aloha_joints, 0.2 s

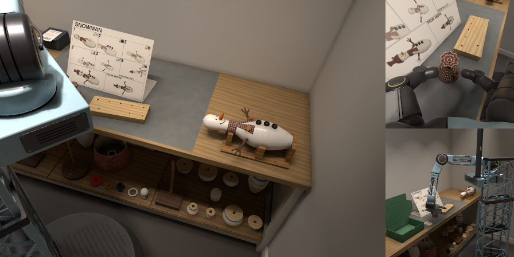R joints -75 80 15 90 106 -72 83, 291 537 79, 74 -36 -57, -43 -90 0, 47, tips 0 -36 158, 30 124 157, 0 34 160, -30 124 157. Torso joints 739. Base. Camera 23 -619 961, 48 51 -71, 79 -61 10
[-1.317, 1.392, 0.269, 1.569, 1.846, -1.263, 1.441, 0.31, 0.000, -0.036, 0.158, 0.030, 0.124, 0.157, 0.000, 0.034, 0.160, -0.030, 0.124, 0.157, 0.739, 0.000, 0.000, 0.000]

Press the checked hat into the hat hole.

[-1.302, 1.409, 0.254, 1.564, 1.825, -1.242, 1.444, 0.31, 0.000, -0.036, 0.158, 0.030, 0.124, 0.158, 0.000, 0.034, 0.160, -0.030, 0.124, 0.157, 0.739, 0.000, 0.000, 0.000]
